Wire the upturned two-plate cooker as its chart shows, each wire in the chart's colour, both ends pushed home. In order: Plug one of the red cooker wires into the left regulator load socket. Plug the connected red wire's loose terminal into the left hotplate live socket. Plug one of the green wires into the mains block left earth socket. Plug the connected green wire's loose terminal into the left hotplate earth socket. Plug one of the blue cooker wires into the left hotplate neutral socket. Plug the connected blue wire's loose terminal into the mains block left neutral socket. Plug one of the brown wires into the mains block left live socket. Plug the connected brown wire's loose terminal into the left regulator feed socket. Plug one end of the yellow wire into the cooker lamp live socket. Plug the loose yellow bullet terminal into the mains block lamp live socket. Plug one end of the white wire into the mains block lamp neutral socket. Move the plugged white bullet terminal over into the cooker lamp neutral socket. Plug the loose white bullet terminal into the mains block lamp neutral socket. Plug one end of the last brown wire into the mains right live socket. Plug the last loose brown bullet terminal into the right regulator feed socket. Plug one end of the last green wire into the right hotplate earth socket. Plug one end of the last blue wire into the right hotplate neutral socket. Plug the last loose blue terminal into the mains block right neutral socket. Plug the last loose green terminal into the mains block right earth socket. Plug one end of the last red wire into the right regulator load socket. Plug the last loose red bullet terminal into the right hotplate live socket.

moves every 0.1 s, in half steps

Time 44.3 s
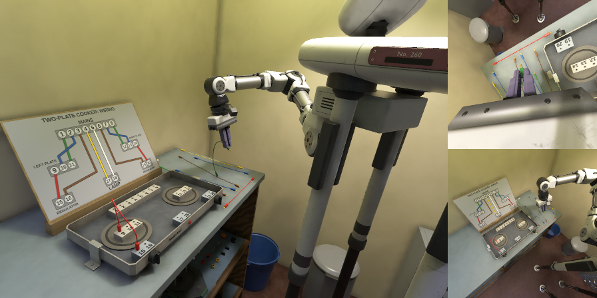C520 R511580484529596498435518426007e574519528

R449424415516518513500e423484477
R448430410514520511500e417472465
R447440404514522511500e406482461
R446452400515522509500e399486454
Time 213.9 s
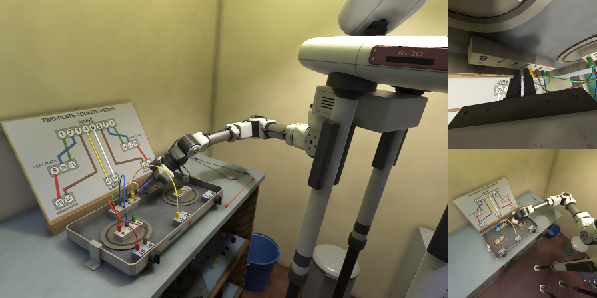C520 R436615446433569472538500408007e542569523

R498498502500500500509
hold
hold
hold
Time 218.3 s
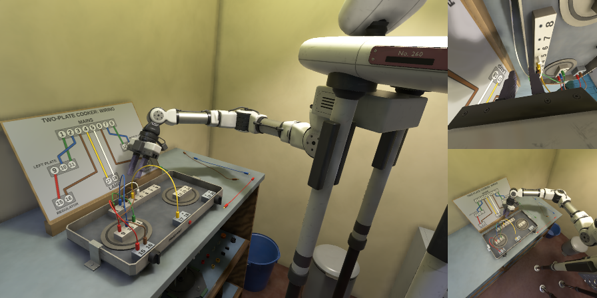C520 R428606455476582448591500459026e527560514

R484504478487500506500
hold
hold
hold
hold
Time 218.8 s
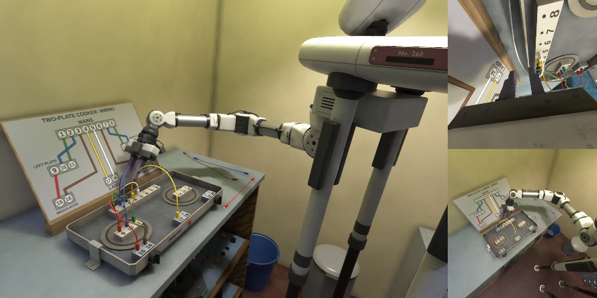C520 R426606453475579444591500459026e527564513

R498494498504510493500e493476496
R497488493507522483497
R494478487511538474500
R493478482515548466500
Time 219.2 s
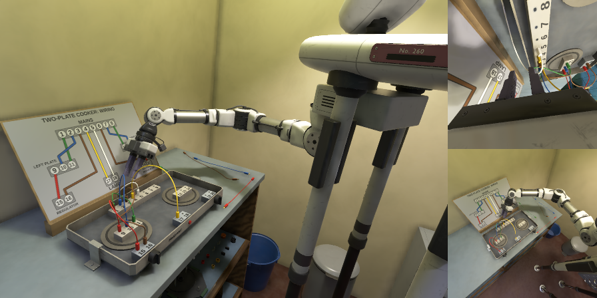C520 R426604452476584451584493446024e524557512

R493476474517558465500e459420459
R494482466519562465500e457420449
R496490458518560471500e460434445
R496500458517552477500e464454446
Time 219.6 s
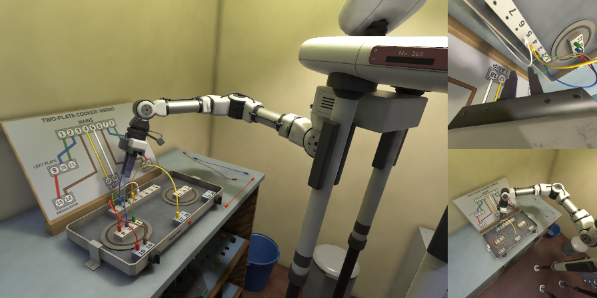C520 R425600446481594471553486417023e517542503

R496520467511534486500e470478457
R494534476505520493500
R492540486
R494538491
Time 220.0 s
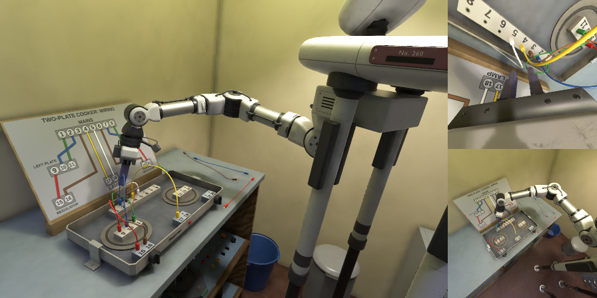C520 R424605441483596480537487408023e512541496

R493534495
R495532493500500500477
R497520495
hold
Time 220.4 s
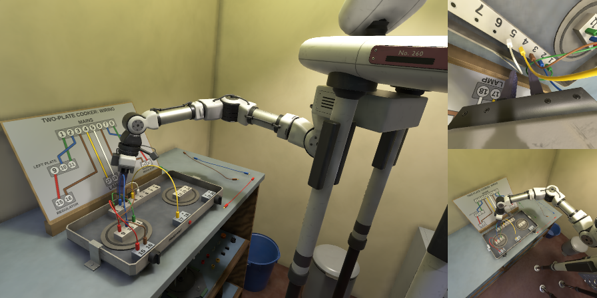C520 R423612439483596480537487408023e511545495

hold
hold
hold
hold
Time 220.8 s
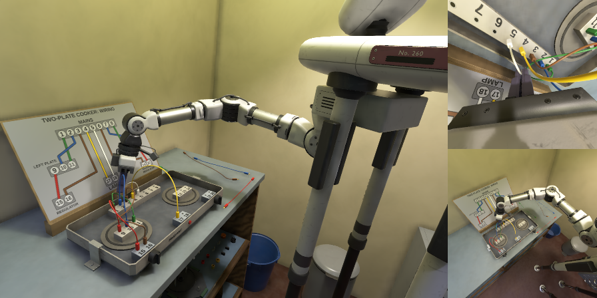C520 R422611440483596480537487408002e511545495

hold
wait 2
R501500506503514494500
R500498512505532487500
R501498516506550481500e489478475
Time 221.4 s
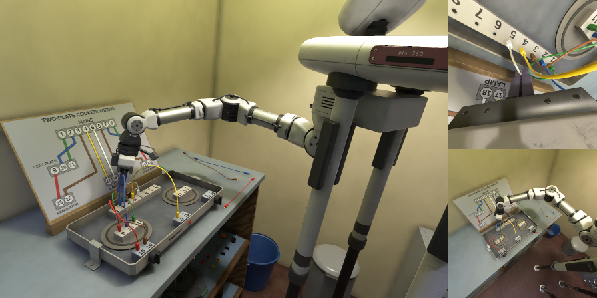C520 R423611441485597483528488405002e510544494

R502498521508560481500e487476473
R502496523510564482500e487476471
R501496525510566482500e487484471
R502496523511566484500e486484469
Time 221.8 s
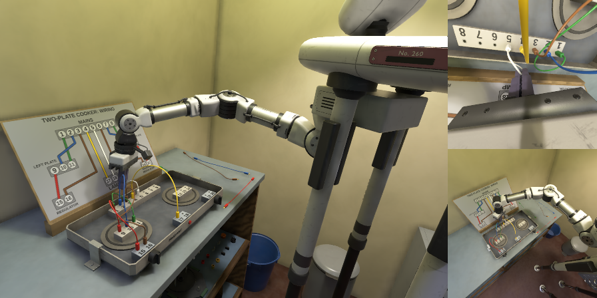C520 R423611445492599494484492402002e507540488

R504498523513566486500e487488471
R506498522512566490500e492486478
R510500522509568494500e498486489
R512500523509568498500e502486498
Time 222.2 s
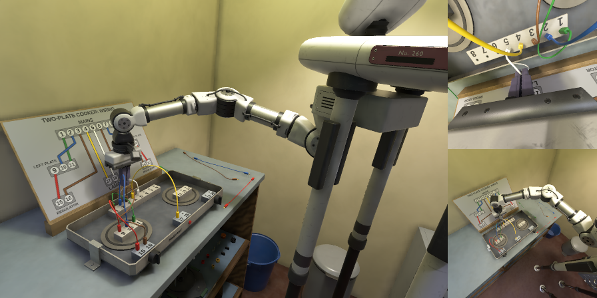C520 R424610450499600504441502419002e506537484

R514502523509568498500e506488501
R514500523508568500500e504486501
R514500521508568502500e502486500
R514500521510568502500e504486501
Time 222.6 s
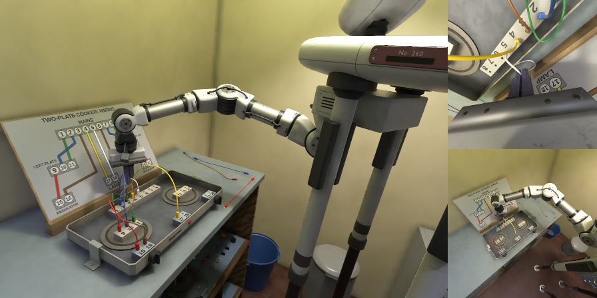C520 R426610453502600508414506450002e506534484

R516502523512568500500e501490496
R518502524518566500500e497486485
R522502525525564497500
R526502525533558496500
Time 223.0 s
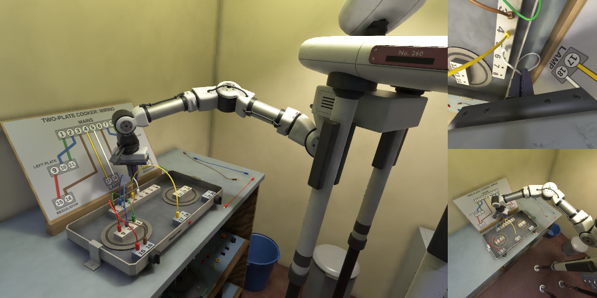C520 R430611459508598519400509500002e506532482

R528502526538554493500
R524502523536546495500e482516468
R519502518529536498500e488518479
R512502513516520499500
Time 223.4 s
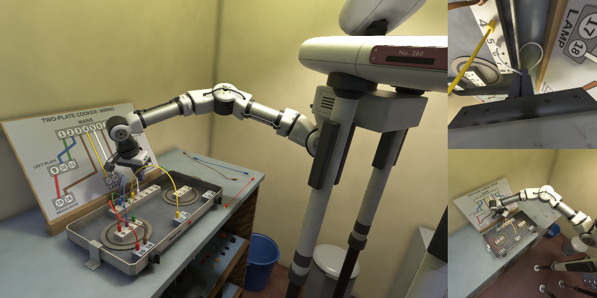C520 R435611463520591537406507533002e503534476

hold
hold
hold
hold
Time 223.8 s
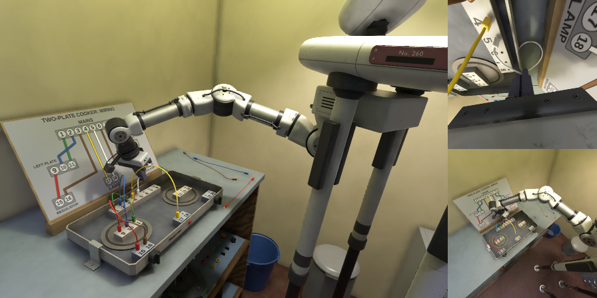C520 R435611464521590539407506537002e503534475

hold
hold
R500502498
hold
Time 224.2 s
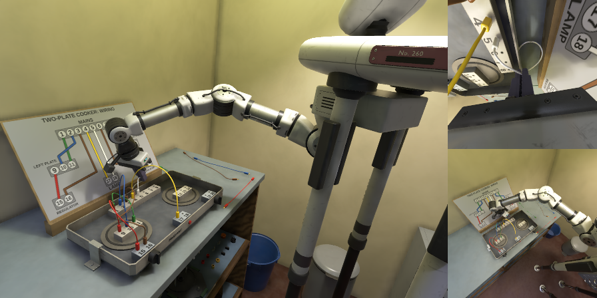C520 R435611464521590538407506536002e503534475

hold
hold
hold
hold
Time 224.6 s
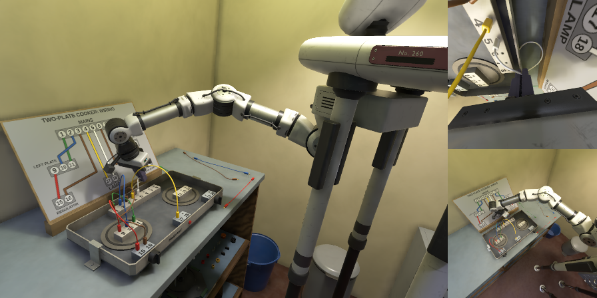C520 R436611464521590538407507536002e503534475

hold
hold
hold
hold
